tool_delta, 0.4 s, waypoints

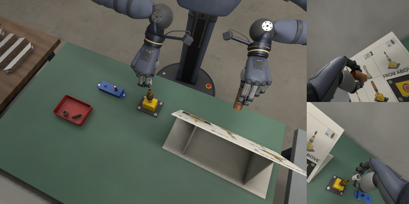R -15 618 402, 0 100 0, -48 0 -88, 12, tips 15 34 125, 23 62 125, 6 60 125, -10 43 56, -22 42 51. L 290 587 312, -10 88 -46, 17 47 86, 20, tips 15 -27 124, 24 -63 125, 7 -61 125, -10 -43 56, -22 -42 51. Camera 830, 0 89 45, 100 0 0

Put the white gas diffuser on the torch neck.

R501500516500500500488t500514496i499495499m500492496r500500500l501499501 L501500499500500500485t502481495i498511497m499507497r499500500l501501501
